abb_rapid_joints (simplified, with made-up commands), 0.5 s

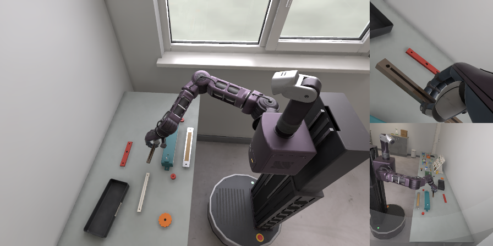R joints 98 31 -108 98 57 -69 86, 576 -80 101, -1 0 -100, 99 -15 -1, 12, tips 12 27 104, 20 51 105, 6 51 105, -8 34 48, -18 34 44. Torso joints 601. Base. Camera 340 425 942, 8 -62 -78, -100 -9 -4
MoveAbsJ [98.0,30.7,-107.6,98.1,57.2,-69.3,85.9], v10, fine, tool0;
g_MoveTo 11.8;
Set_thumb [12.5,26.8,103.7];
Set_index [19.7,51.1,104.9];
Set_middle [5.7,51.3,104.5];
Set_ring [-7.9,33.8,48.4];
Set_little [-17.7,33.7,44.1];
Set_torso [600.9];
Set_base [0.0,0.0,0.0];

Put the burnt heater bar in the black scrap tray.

MoveAbsJ [94.0,6.8,-105.6,61.2,63.5,-69.7,81.4], v300, fine, tool0;
g_MoveTo 0.0;
Set_thumb [13.8,36.1,100.9];
Set_index [19.2,46.5,103.4];
Set_middle [5.4,47.2,103.0];
Set_ring [-8.4,34.4,47.7];
Set_little [-17.7,34.7,43.1];
Set_base [0.1,-0.1,0.0];
